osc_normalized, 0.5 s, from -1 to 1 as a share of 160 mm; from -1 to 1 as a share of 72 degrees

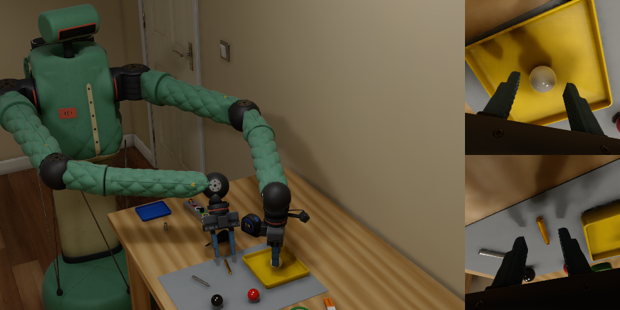R 940 306 38, 53 -7 -85, 12 99 0, 40. L 1027 440 46, 1 1 -100, 87 -50 0, 54. Camera 2347 -207 1117, -84 32 -44, 37 93 -2

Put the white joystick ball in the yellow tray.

[-0.269, -0.034, 0.421, 0.000, 0.000, 0.000, 0.28, -0.144, -0.063, 0.448, 0.000, 0.000, 0.000, 0.01]
